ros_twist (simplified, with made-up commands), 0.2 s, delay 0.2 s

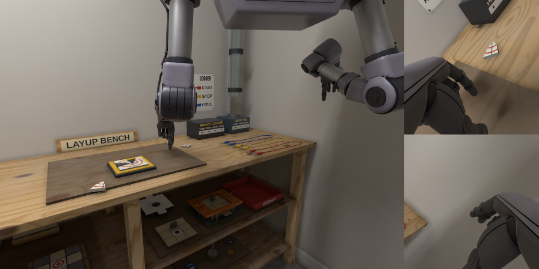R 330 -401 293, 20 -20 -96, 64 -71 28, 96, tips 15 -12 123, 26 105 124, 5 106 125, -16 106 122, -40 102 103. L 399 296 63, 2 1 -100, -100 -4 -2, 28, tips 14 -16 124, 23 -76 126, 5 -43 74, -11 -40 66, -27 -38 59. Base. Camera -583 233 338, 97 -8 -23, -9 -100 0

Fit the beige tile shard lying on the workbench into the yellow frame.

right_twist: {linear: {x: 0.000, y: 0.000, z: 0.000}, angular: {x: 0.00, y: 0.00, z: 0.00}}
right_gripper: {position: 0.096}
right_thumb: {thumb_x: 0.000, thumb_y: 0.000, thumb_z: 0.000}
right_index: {index_x: 0.000, index_y: 0.000, index_z: 0.000}
right_middle: {middle_x: 0.000, middle_y: 0.000, middle_z: 0.000}
right_ring: {ring_x: 0.000, ring_y: 0.000, ring_z: 0.000}
right_little: {little_x: 0.000, little_y: 0.000, little_z: 0.000}
left_twist: {linear: {x: 0.177, y: -0.141, z: 0.000}, angular: {x: 0.02, y: 0.01, z: -0.55}}
left_gripper: {position: 0.029}
left_thumb: {thumb_x: 0.000, thumb_y: 0.000, thumb_z: 0.000}
left_index: {index_x: 0.000, index_y: 0.000, index_z: 0.000}
left_middle: {middle_x: 0.000, middle_y: 0.000, middle_z: 0.000}
left_ring: {ring_x: 0.000, ring_y: 0.000, ring_z: 0.000}
left_little: {little_x: 0.000, little_y: 0.000, little_z: 0.000}
cmd_vel: {linear: {x: 0.000, y: 0.000}, angular: {z: 0.00}}
